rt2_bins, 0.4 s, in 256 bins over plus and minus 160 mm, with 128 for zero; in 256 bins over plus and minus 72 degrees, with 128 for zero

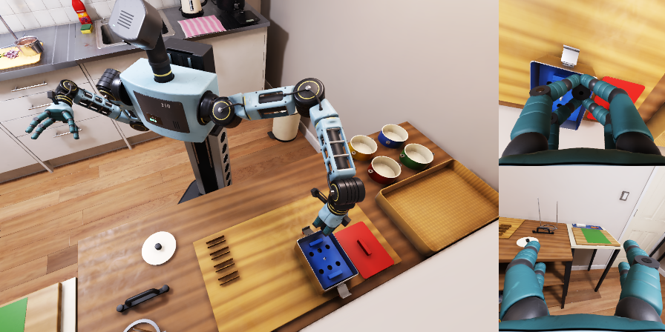R 306 -352 1092, 86 50 -14, 52 -83 19, 112, tips 19 -66 131, 19 66 131, -19 66 131, -19 -66 131. L 247 655 954, 0 0 -100, -85 52 0, 0, tips 19 4 131, 19 -8 131, -19 -6 131, -19 6 131. Base. Camera 646 543 1706, -57 -22 -79, -36 93 -1

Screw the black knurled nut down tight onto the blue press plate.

0 128 128 128 128 128 128 0 128 128 128 128 128 128 128 128 128 128 128 128 164 141 127 128 128 171 255 128 128 128 128 128 128 128 128 128 128 128 128 128 128 128
